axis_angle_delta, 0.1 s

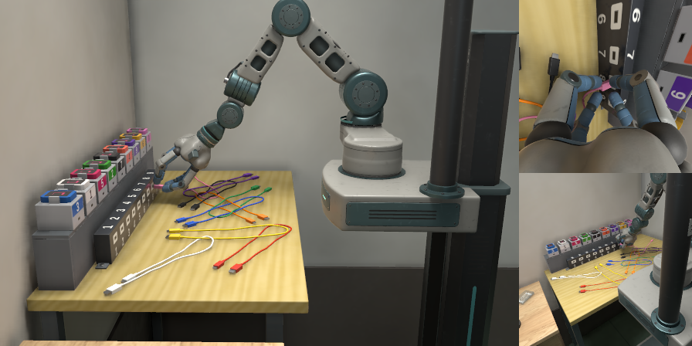R 592 -151 57, 71 3 -71, 53 -69 50, 24, tips 0 -22 157, 22 0 157, 0 21 157, -22 0 158. Base. Camera 267 1257 479, 5 -96 -27, -100 -5 0

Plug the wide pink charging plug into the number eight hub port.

position: 0.0 0.0 -0.1; rotation: 0.20 0.25 -0.95 0.3; gripper: 2.3; thumb: 0.0 0.2 0.0; index: -0.2 0.0 0.0; middle: 0.0 -0.2 0.0; ring: 0.3 0.0 0.0
base: 0.0 0.0 0.0
